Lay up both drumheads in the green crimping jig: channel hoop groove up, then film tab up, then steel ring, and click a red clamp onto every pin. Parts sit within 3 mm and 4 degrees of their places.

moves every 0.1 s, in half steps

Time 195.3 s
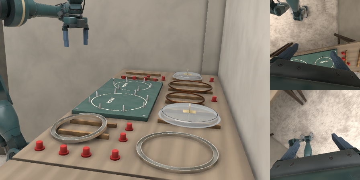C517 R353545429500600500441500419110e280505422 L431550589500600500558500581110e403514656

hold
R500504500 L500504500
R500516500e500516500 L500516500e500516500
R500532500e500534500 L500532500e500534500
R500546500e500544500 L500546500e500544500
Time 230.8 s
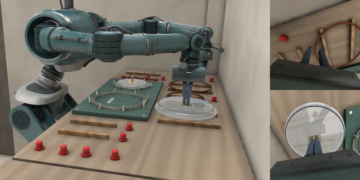C517 R549584490499600500402499519002e485532454 L589587612495600495435493425026e521527639

R423478539
R411482545
R409486548502500500500
R407488548
R407490548
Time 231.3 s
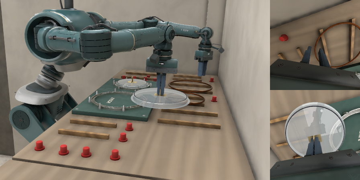C517 R526580502500600500402500519002e478530446 L589587612495600495435493425026e521527639

R407492548
R407494548
R406498550
R409500548
R411502547e510492511
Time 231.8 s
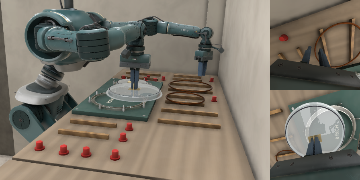C517 R504579513500600500402500519002e476530444 L589587612495600495435493425026e521527639

R421506541e513492513
R435510534
R453514524
R474514514
R488512507
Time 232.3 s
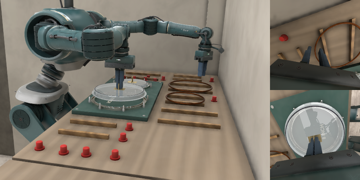C517 R489582521499600500402499519002e479530447 L589587612495600495435493425026e521527639

R495506503
hold
hold
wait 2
R502508499
R502516499499500498500
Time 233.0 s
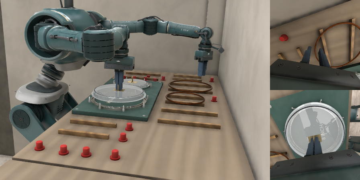C517 R489584521499600500402499519002e479531447 L589587612495600495435493425026e521527639

R500526498
R500532500
R500530500
R500522500
hold
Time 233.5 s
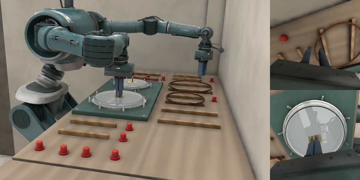C517 R489590521500600500402500519002e479534447 L589587612495600495435493425026e521527639

hold
hold
R500500500500500500524
hold
hold
hold
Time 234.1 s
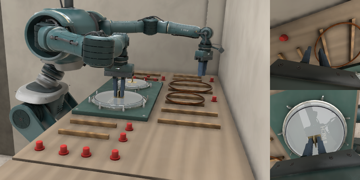C517 R489590521500600500402500519020e479535447 L589587612495600495435493425026e521527639

hold
hold
hold
R500488500
R502476500
R505466503500498498500
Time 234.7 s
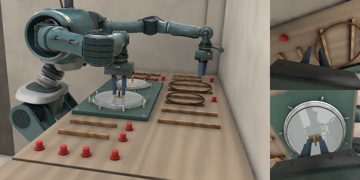C517 R489589521500600500402500519026e479533447 L589587612495600495435493425026e521527639

R510466509500496500500
R529472523500486500500
R552482539499476498500
R570488551499468498500
R581492558500464498500
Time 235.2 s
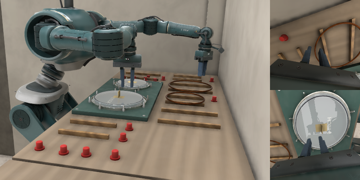C517 R497582527501600499400501506026e486530455 L589587612495600495435493425026e521527639

R584494563501464496500
R584498563501462496500
R584500563501462496500
R586502561501462496500
R586504563501462496500
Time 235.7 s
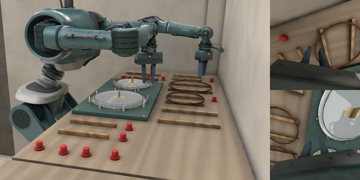C517 R521581544503600501405503470026e497530473 L589587612495600495435493425026e521527639

R586504563501462496500
R586506563501462496500
R586508561501462496500
R584510561503462497500
R580512560503464497500
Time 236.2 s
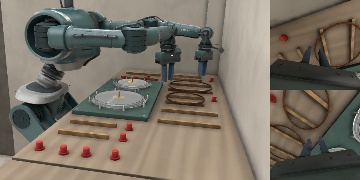C517 R543582561504600503421505439026e503531495 L589587612495600495435493425026e521527639

R568516551501470496500
R556518542501476496500
R537518525500484498500
R522516513500490498500
hold
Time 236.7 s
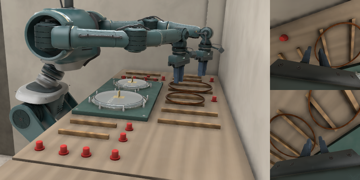C517 R555586570504600505434506425026e503533512 L589587612495600495435493425026e521527639

R503504503
hold
R500500500
hold
hold
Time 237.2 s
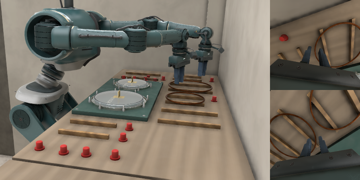C517 R556587570505600505434507425026e503533512 L589587612495600495435493425026e521527639

hold
R500508500 L501510496
R500520502500500502500 L499520494
R501534502 L499532494
R501540504 L499540496
R501536502 L499538498
